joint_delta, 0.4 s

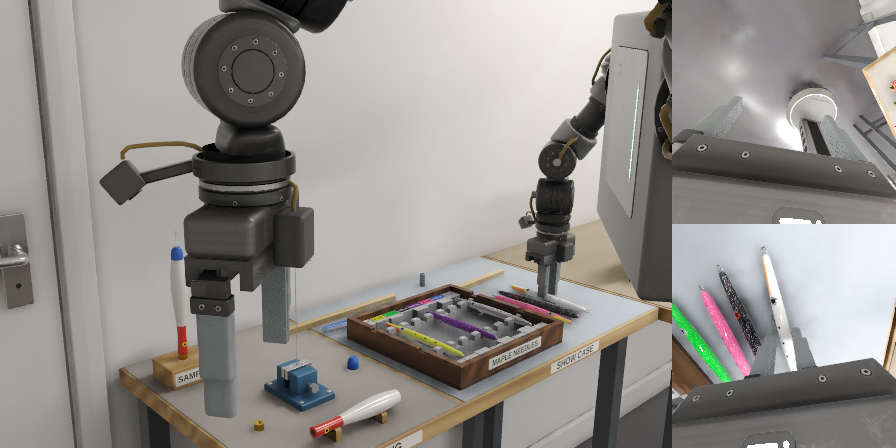R joints 66 100 -122 97 -34 -1 -58, 154 -676 26, 0 0 -100, -62 -79 0, 24. L joints -31 136 22 120 -54 24 149, 436 410 337, 0 0 -100, 0 -100 0, 110. Torso joints 799. Camera 266 880 571, 21 -94 -26, -98 -22 0

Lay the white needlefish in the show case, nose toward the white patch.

R492481478484530506512476 L499501501500500500501500
